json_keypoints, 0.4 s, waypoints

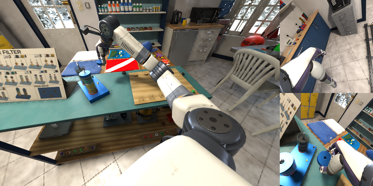R 684 -262 183, 3 21 -98, 99 -13 0, 35, tips 15 13 124, 15 80 126, 6 45 63, -10 42 56, -22 42 51. L 101 731 205, -1 0 -100, 12 -99 0, 96, tips 15 12 123, 21 -106 124, 4 -106 125, -13 -107 122, -28 -104 102. Base. Head -43 44. Camera 110 -56 446, 53 -49 -69, -68 -73 0
{"right": {"points": [680.2, -287.3, 300.7, 657.1, -258.5, 183.3, 711.3, -265.8, 183.6], "thumb": [15.2, 12.9, 124.2], "index": [15.1, 80.1, 125.6], "middle": [6.4, 45.0, 63.1], "ring": [-9.7, 42.1, 56.1], "little": [-21.9, 41.7, 50.7]}, "left": {"points": [101.3, 730.9, 324.8, 107.8, 673.3, 204.7, 93.4, 788.4, 204.8], "thumb": [15.0, 12.0, 123.1], "index": [21.1, -105.7, 124.2], "middle": [4.0, -106.2, 125.3], "ring": [-12.5, -106.9, 121.5], "little": [-28.1, -104.4, 102.2]}, "base": [0.0, 0.0, 0.000], "head": [-0.750, 0.768]}

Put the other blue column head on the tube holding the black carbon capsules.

{"right": {"points": [742.1, -189.1, 332.1, 727.0, -161.3, 214.6, 766.3, -166.7, 215.0], "thumb": [16.2, 27.5, 122.4], "index": [16.4, 65.5, 123.6], "ring": [-10.6, 41.9, 55.8], "little": [-21.3, 40.8, 51.2]}, "left": {"points": [100.9, 731.2, 324.6, 107.5, 673.5, 204.6, 93.2, 788.6, 204.6]}}
